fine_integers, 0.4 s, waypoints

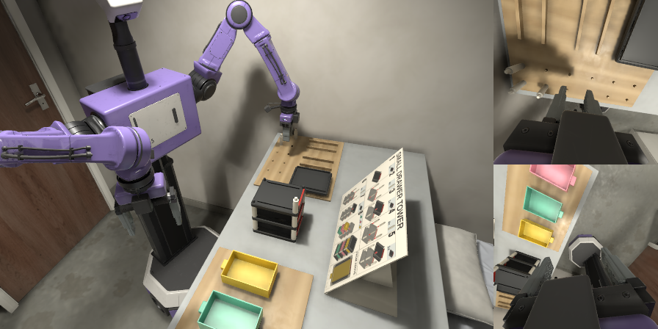R 474 -267 328, 0 0 -100, -58 -82 0, 94. L 336 471 124, 1 0 -100, 33 -94 0, 36. Base. Camera 941 -434 821, -55 57 -62, 75 65 -7
47374,-26698,32760,-29926,9488,21,9400,33565,47102,12391,30940,5265,80,3580,0,0,0

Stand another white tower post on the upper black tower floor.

47365,-26734,32758,-29931,9490,10,9400,25472,53618,9342,31014,5297,43,3580,-10,-1,0
